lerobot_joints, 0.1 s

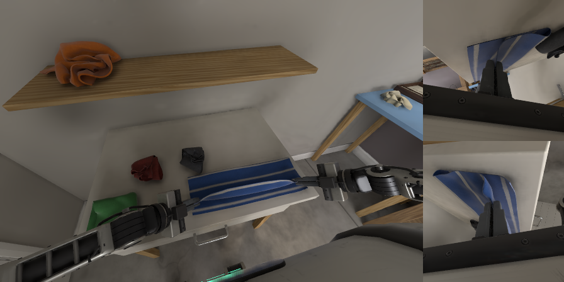R joints 92 103 -143 106 -26 22 25, 281 -391 837, 48 49 -73, -86 10 -50, 2. L joints 26 43 -80 120 16 -33 163, 300 -11 839, 33 -71 -62, 87 -2 49, 2. Torso joints 474. Base. Head -14 49. Camera 116 -19 1344, 64 -16 -75, -25 -97 0
{"right_j1.pos": 91.6, "right_j2.pos": 102.5, "right_j3.pos": -143.4, "right_j4.pos": 105.9, "right_j5.pos": -26.4, "right_j6.pos": 22.3, "right_j7.pos": 25.2, "right_grip.pos": 2, "left_j1.pos": 26.2, "left_j2.pos": 42.9, "left_j3.pos": -79.9, "left_j4.pos": 120.2, "left_j5.pos": 16.5, "left_j6.pos": -33.3, "left_j7.pos": 162.8, "left_grip.pos": 2, "t1.pos": 473.8, "forward.pos": 0.0, "left.pos": 0.0, "turn_left.pos": 0.0, "pan.pos": -14.2, "tilt.pos": 48.6}

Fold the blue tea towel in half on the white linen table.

{"right_j1.pos": 95.0, "right_j2.pos": 103.2, "right_j3.pos": -146.6, "right_j4.pos": 103.1, "right_j5.pos": -16.6, "right_j6.pos": 27.8, "right_j7.pos": 10.6, "right_grip.pos": 0, "left_j1.pos": 21.5, "left_j2.pos": 44.1, "left_j3.pos": -76.0, "left_j4.pos": 119.8, "left_j5.pos": 14.5, "left_j6.pos": -27.1, "left_j7.pos": 157.9, "left_grip.pos": 0, "t1.pos": 473.7, "forward.pos": 0.0, "left.pos": 0.0, "turn_left.pos": 0.0, "pan.pos": -14.2, "tilt.pos": 48.6}
